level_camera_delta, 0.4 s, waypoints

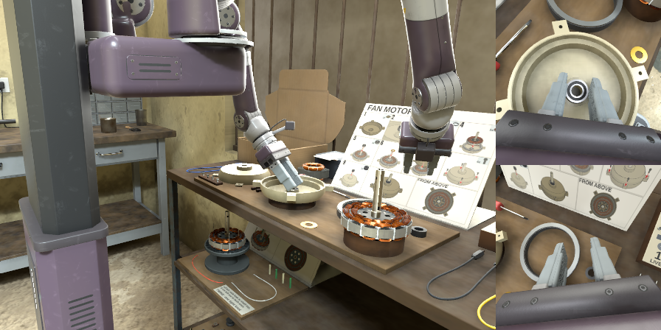R 382 194 789, 23 76 61, 94 -1 -35, 36. L 128 286 956, 57 74 -35, -53 0 -85, 33. Base. Camera 352, 0 24 97, 100 -1 0

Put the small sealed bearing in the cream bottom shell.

R501500500 L500504500500500500490 B500500500
